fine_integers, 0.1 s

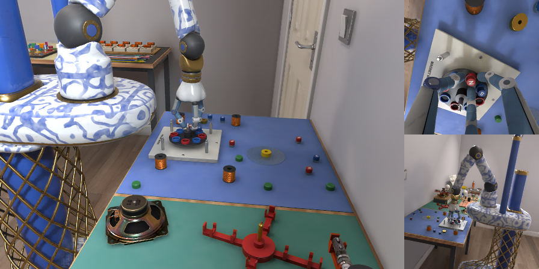R 318 145 50, -2 1 -100, 100 -6 -2, 27, tips 0 -22 147, 19 10 147, -18 10 146. Base. Camera 458 -787 471, -10 89 -44, 99 12 1
31753,14482,5025,-22748,-21357,93,2690,0,-2238,14666,1885,1012,14692,-1798,999,14625,0,0,0

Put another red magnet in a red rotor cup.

31905,14488,5363,-22773,-21380,138,2931,0,-2300,14664,2026,1076,14696,-1937,1161,14622,4,2,0
